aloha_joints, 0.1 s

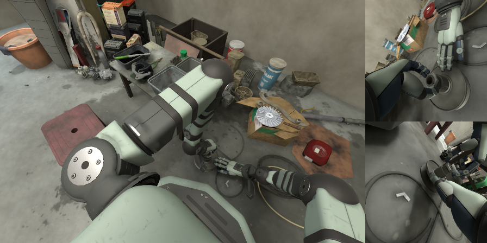R joints 81 -16 -5 65 -40 -4 -71, 422 35 14, 2 4 -100, -9 100 4, 26, tips 47 87 63, 22 121 81, 4 130 84, -15 121 82. L joints 103 -4 -4 119 -16 52 -20, 403 164 87, 0 1 -100, -97 25 0, 39, tips 13 -14 104, 20 -66 105, 5 -66 105, -8 -34 55. Torso joints 84. Head 43 56. Camera 103 48 805, 41 38 -83, 68 -73 0
[1.791, -0.070, -0.062, 2.071, -0.283, 0.906, -0.348, 0.49, 0.013, -0.014, 0.104, 0.020, -0.066, 0.105, 0.005, -0.066, 0.105, -0.008, -0.034, 0.055, 1.422, -0.285, -0.084, 1.135, -0.703, -0.076, -1.235, 0.32, 0.047, 0.087, 0.063, 0.022, 0.121, 0.081, 0.004, 0.130, 0.084, -0.015, 0.121, 0.082, 0.084, 0.750, 0.978]

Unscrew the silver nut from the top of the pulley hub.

[1.785, -0.071, -0.103, 2.062, -0.390, 0.885, -0.440, 0.43, 0.013, -0.017, 0.104, 0.020, -0.063, 0.105, 0.005, -0.063, 0.105, -0.008, -0.034, 0.055, 1.415, -0.324, -0.096, 1.123, -0.612, -0.101, -1.188, 0.14, 0.047, 0.087, 0.063, 0.023, 0.118, 0.084, 0.000, 0.100, 0.106, -0.014, 0.120, 0.084, 0.083, 0.751, 0.978]
